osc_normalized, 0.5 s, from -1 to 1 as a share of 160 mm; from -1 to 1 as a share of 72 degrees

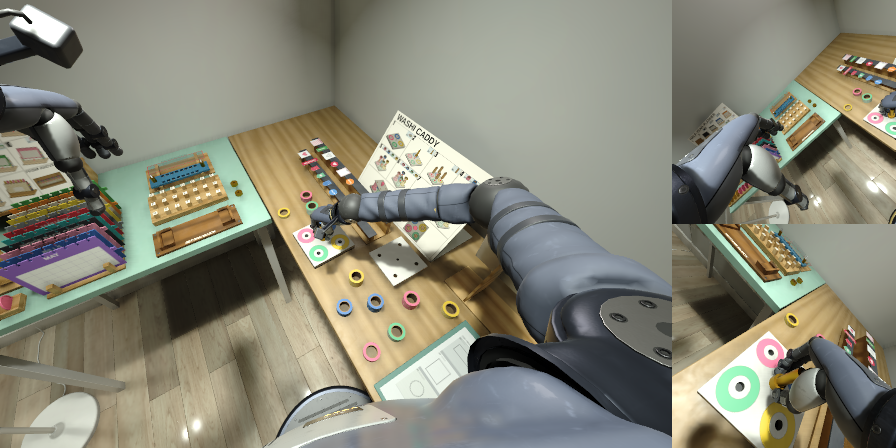R 599 -154 42, -1 0 -100, 90 44 0, 16, tips 13 29 125, 24 60 126, 6 59 125, -9 40 59, -21 40 54. L 475 173 495, 0 0 -100, -100 0 0, 96, tips 15 12 123, 21 -106 124, 4 -106 125, -13 -107 122, -28 -104 102. Base. Head -20 52. Camera 121 -26 728, 58 -21 -79, -34 -94 0

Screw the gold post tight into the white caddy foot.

[0.011, -0.004, 0.003, -0.002, 0.001, -0.665, 0.99, 0.016, 0.038, -0.021, -0.007, -0.015, -0.007, 0.001, -0.016, -0.005, -0.005, 0.007, -0.008, -0.003, 0.009, -0.013, 0.000, 0.000, 0.000, 0.000, 0.000, 0.000, -1.00, 0.000, 0.000, 0.000, 0.000, 0.000, 0.000, 0.000, 0.000, 0.000, 0.000, 0.000, 0.000, 0.000, 0.000, 0.000, 0.000, 0.000, 0.000, 0.000, 0.000]
